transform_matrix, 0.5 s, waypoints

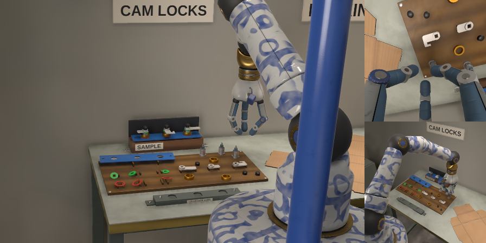R 528 -242 95, -1 0 -100, 91 41 -1, 22, tips 0 -21 145, 16 9 145, -16 9 145. Base. Camera -553 733 621, 77 -54 -33, -56 -83 3
matrix: -0.415 0.910 -0.010 0.528 0.910 0.415 0.004 -0.242 0.008 -0.007 -1.000 0.095; gripper: 0.022; thumb: 0.000 -0.021 0.145; index: 0.016 0.009 0.145; middle: -0.016 0.009 0.145
base: 0.000 0.000 0.000

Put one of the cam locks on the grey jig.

matrix: -0.267 0.964 0.000 0.560 0.964 0.267 0.001 -0.241 0.001 0.000 -1.000 0.066; gripper: 0.030; thumb: 0.000 -0.023 0.146; index: 0.020 0.012 0.146; middle: -0.020 0.012 0.146
